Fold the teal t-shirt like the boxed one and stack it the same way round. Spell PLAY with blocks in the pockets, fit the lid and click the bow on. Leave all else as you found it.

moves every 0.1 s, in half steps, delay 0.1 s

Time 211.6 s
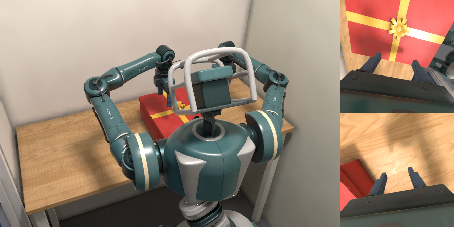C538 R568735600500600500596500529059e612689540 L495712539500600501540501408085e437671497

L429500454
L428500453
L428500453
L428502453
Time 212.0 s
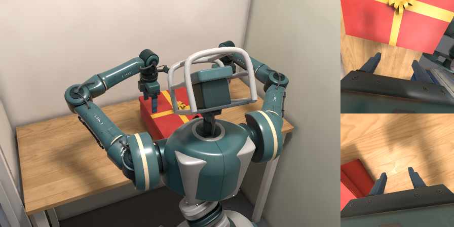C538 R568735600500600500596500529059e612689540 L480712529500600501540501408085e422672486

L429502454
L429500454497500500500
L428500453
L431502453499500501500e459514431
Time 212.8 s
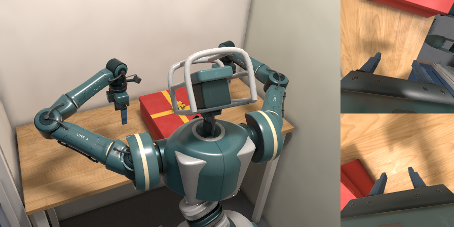C538 R568735600500600500596500529059e612689540 L452712511500600500540500408085e404678460

L471500481
L479500487
L489500494
hold
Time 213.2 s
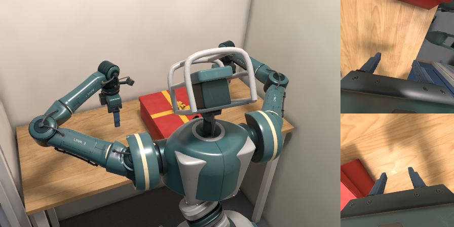C538 R568735600500600500596500529059e612689540 L447712508500600500540500408085e401681453

hold
hold
hold
hold
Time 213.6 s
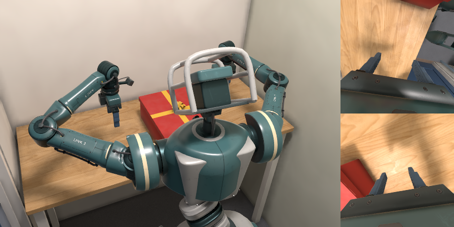C538 R568735600500600500596500529059e612689540 L446712508500600500540500408085e401681453

hold
hold
hold
hold
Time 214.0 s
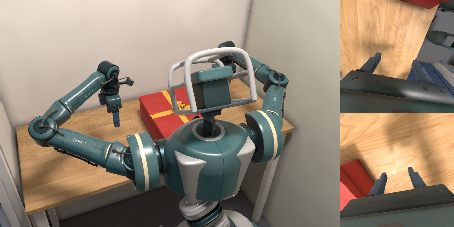C538 R568735600500600500596500529059e612689540 L447712508500600500540500408085e401681453

done
